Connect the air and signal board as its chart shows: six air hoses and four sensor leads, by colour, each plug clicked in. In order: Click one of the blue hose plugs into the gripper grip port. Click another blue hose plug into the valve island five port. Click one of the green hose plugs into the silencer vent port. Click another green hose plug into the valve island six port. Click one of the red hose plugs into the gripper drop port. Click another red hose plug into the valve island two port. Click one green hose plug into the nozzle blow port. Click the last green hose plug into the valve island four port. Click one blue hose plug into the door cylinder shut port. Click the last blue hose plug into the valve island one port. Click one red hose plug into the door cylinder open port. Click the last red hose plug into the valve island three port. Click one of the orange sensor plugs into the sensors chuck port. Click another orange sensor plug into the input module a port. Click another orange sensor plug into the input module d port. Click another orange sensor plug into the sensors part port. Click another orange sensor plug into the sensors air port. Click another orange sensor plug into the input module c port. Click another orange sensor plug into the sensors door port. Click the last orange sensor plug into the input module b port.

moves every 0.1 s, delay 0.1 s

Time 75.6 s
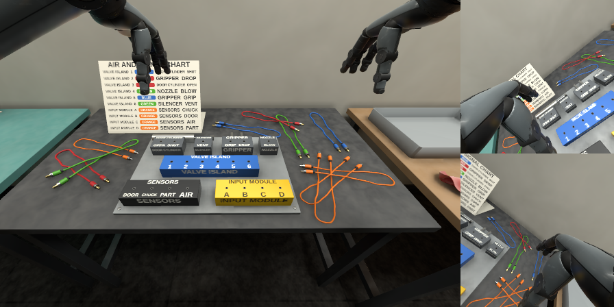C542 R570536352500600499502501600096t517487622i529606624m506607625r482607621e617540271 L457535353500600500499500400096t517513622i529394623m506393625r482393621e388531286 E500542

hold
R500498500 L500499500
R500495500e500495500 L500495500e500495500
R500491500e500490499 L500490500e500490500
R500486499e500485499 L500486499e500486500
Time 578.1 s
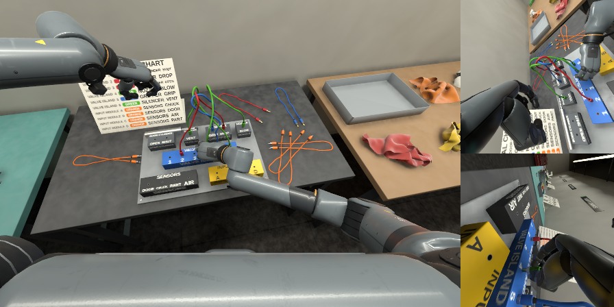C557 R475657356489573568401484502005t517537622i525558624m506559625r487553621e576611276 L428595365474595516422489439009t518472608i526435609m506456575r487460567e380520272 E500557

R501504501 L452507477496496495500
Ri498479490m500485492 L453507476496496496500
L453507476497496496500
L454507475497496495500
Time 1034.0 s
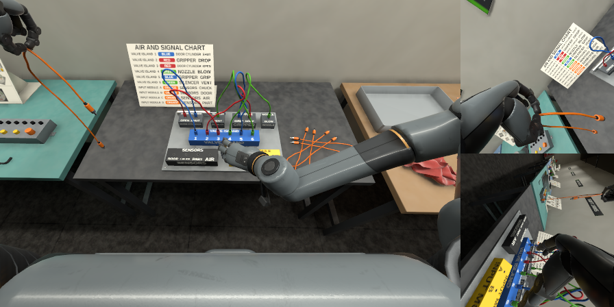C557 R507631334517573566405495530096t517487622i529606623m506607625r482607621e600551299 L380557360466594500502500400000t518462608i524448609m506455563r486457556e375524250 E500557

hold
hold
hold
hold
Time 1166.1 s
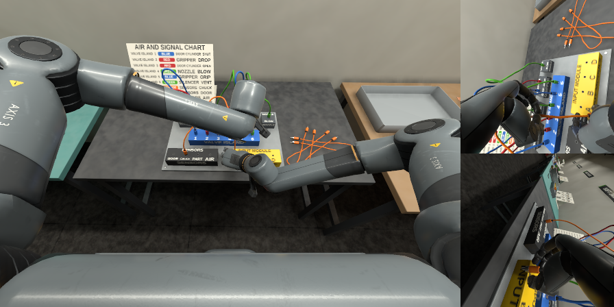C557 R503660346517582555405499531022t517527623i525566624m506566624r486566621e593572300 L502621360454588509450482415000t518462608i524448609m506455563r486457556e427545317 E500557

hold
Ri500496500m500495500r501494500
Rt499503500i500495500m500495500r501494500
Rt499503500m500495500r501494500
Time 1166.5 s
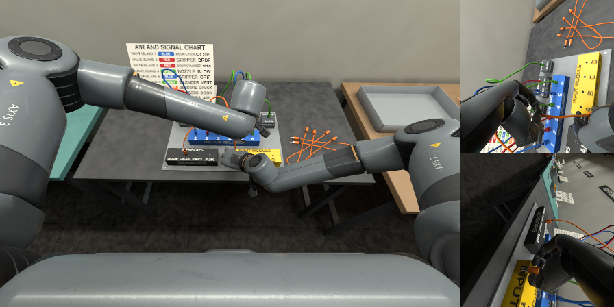C557 R503660346517582555405499531014t517531623i525562625m506561624r486559621e593572300 L502621360454588509450482415000t518462608i524448609m506455563r486457556e427545317 E500557

Rt500503500i500495500m500495500r501494499
Rt500499500i500495500m500500499r500495499
Ri500495500m500501500
Rt501510497i500496498m500497498
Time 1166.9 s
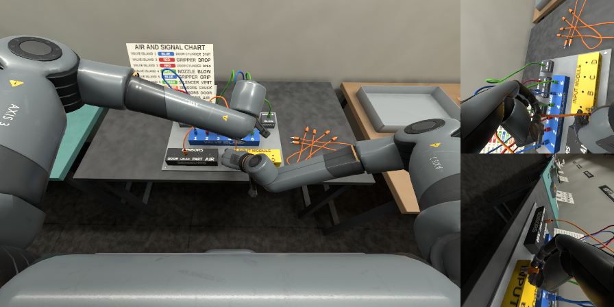C557 R503660346517582555405499531010t517531624i524557625m506558625r487552621e593572300 L502621360454588509450482415000t518462608i524448609m506455563r486457556e427545317 E500557

Rt503525491i499490495m500492497
Rt504529489i499488494m500491497
Rt503526490i499487494
Ri499486494m500490496
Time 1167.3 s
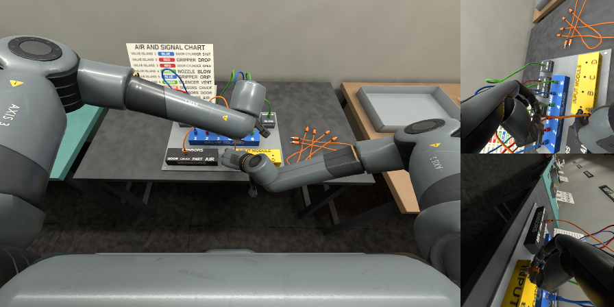C557 R503660346517582555405499531006t517535623i524557624m506558625r487552620e593572300 L502621360454588509450482415000t518462608i524448609m506455563r486457556e427545317 E500557

Rm500489495
hold
Rt504524490
hold
hold
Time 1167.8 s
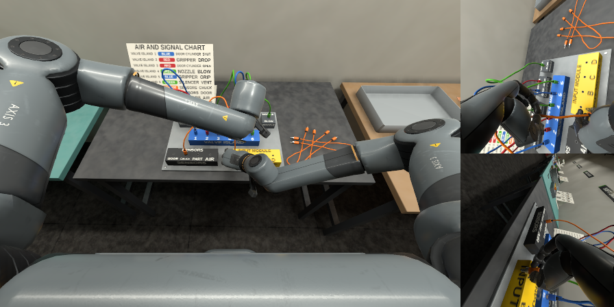C557 R503660346517582555405499531006t516535623i524557624m506558625r487552620e593572300 L502621360454588509450482415000t518462608i524448609m506455563r486457556e427545317 E500557

hold
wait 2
R500491499e501492502 L500494499
R500483498502499501500e505488501 L499490499
R501482499505498502500 L499490501
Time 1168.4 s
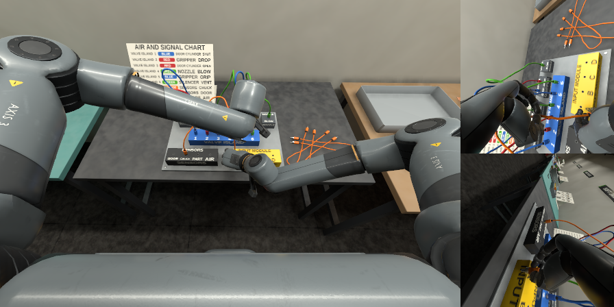C557 R503659345517582555405499531006t516535623i524557624m506558625r487552620e593570301 L502620359454588509450482416000t518462608i524448609m506455563r486457556e427544317 E500557

R502485501508497503500 L500493502
R503490504510496505500 L502497506
R505496507511496505500t504525490i499485494m500488494 L504503509
R507503508508496504500t505528487i499483492m500487493 L505510511
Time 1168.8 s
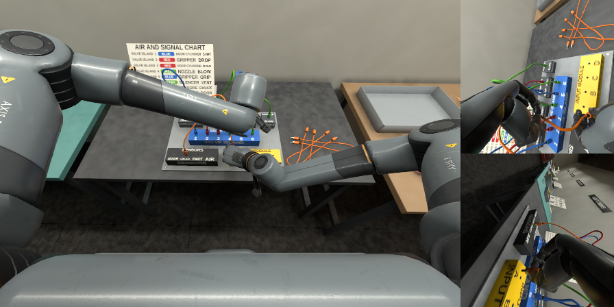C557 R504652347511576564404491527006t516535623i524556624m506558625r487552620e598570298 L502617361454588509450482416000t518462608i524448609m506455563r486457556e427543317 E500557

R507507510505498502500t504523490i499487494m500488494 L505515511
R505511508502499501500t504523491 L503516508
R502513505i499487495m500489495 L502514504
R501511502 L501511502e504503500
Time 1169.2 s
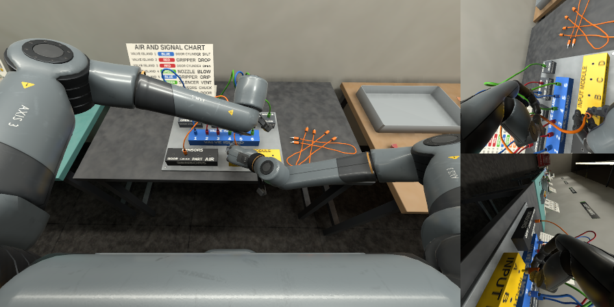C557 R506655350505571571404485522005t517535623i524556624m506558625r487552620e599575293 L504622365453588508450481416000t518462608i524448609m506455563r486457556e430546317 E500557

R500507500 L500508500
R500504499 L500504499
Rt504527488i499485493m500488494
Rt505530486i499483492m500487493
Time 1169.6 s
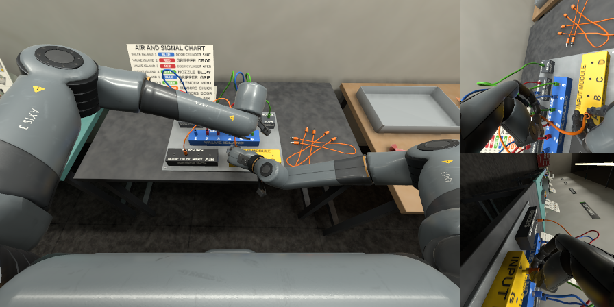C557 R507658351505570571404485522005t516535623i524556624m506557625r487552620e599577293 L504626366453588509450482415000t518462608i524448609m506455563r486457556e431548318 E500557

R500503501t506533484i498481491m500486493
hold
hold
L500500501
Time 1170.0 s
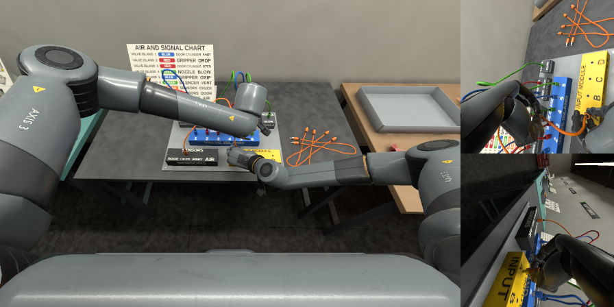C557 R506658351505570571404485522005t516535623i524556624m506558624r487552620e599577293 L504626366454588509450482415000t518462608i524448609m506455563r486457556e431548318 E500557

L500501502
hold
hold
hold
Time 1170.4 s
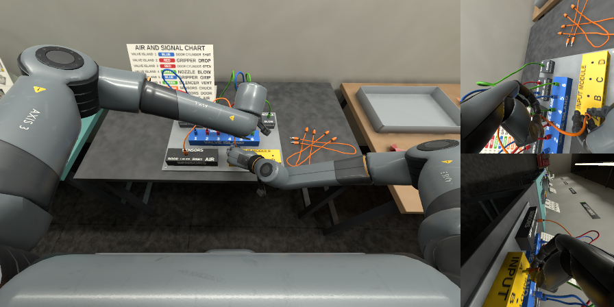C557 R506658351505570571404485522005t516535622i524556624m506558625r487552620e599577293 L504626366454588509450482415000t518462608i524448609m506455563r486457556e432548318 E500557

hold
R500501505495500501500
R500499509490499503500e500492505
R500500508m500485492e500492505
R499502506497500501500t506535483i498480491m500486494r500498500e498499503
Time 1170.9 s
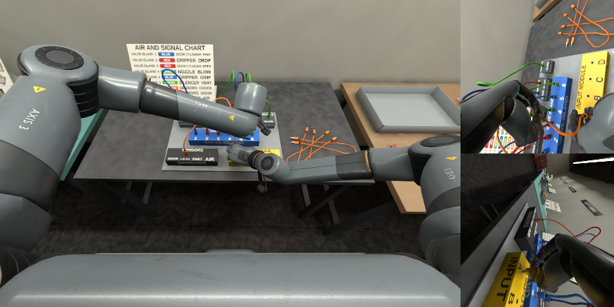C557 R506657353503576565404484522005t516536622i524556624m506558625r487552620e599575294 L504626366454588509450482415000t518462608i524448609m506455563r486457556e431548318 E500557

R499502503e498501501
R499502503
R499503504
R499503504t507535482i498479490m500483492
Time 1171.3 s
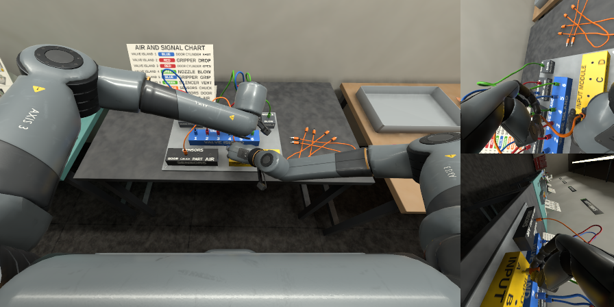C557 R506658354502577564404484522004t514536622i524555624m506559626r487550621e598575295 L504626366454588509450482415000t518462608i524448609m506455563r486457556e432548318 E500557

R499503505500500500500
R499503505
R501503503
R503503501
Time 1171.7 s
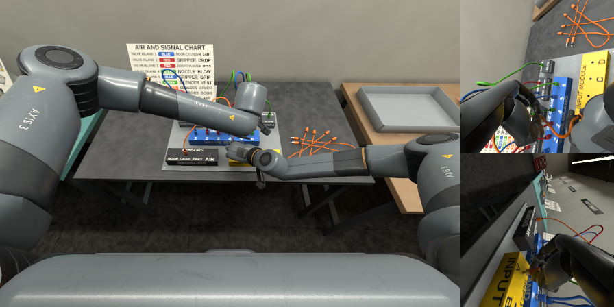C557 R505658355502577564404484522004t513537622i524555624m506560627r487550620e597575295 L504626366454588509450482415000t518462608i524448609m506455563r486457556e432548318 E500557

R503504500
L500500501
R502504501
hold
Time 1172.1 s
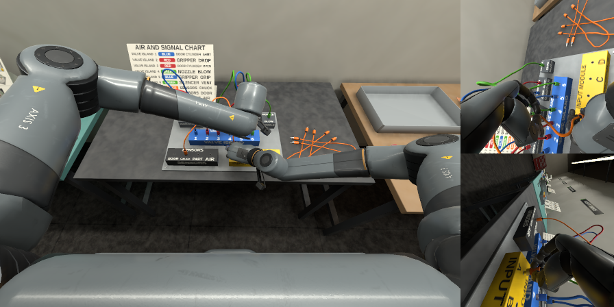C557 R505659355502577564404484522004t513537622i524555624m506560627r487550620e598576295 L504626366454588509450482415000t518462608i524448609m506455563r486457556e432548318 E500557

hold
R502502501t508533484m500485493r500499500
R501500501t507525490i499486494m500488494r500503501
Rt505506498i500500498m500499497r499509501
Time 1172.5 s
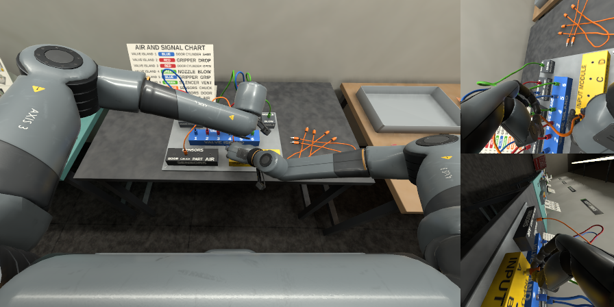C557 R505659354502577564404484522004t513537622i524555624m506560627r487549621e598576295 L504626366454588509450482415000t518462608i524448609m506455563r486457556e432548318 E500557

Rt504493501i501509500m500506499r499514501
Rt503491501i501510500m500506498r499510500
Rt503490501i501509501r499509500
R498499501499501497500t501494501i500505501
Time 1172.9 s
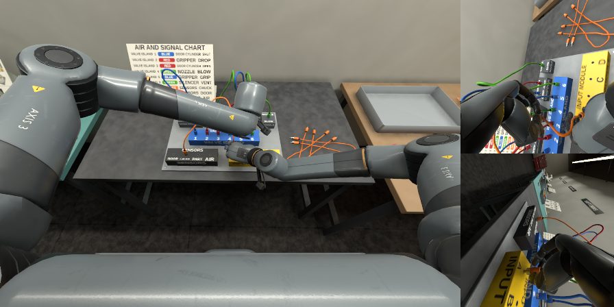C557 R505659355502577564404484522017t517531623i525564624m506565625r486562621e597576295 L504626366454588509450482415000t518462608i524448609m506455563r486457556e431548318 E500557

R499498501498502494500t500498500i500501500
R499498501497502493500t499501500i500499500
R500499500497503494500m500499500
R500499500498502496500
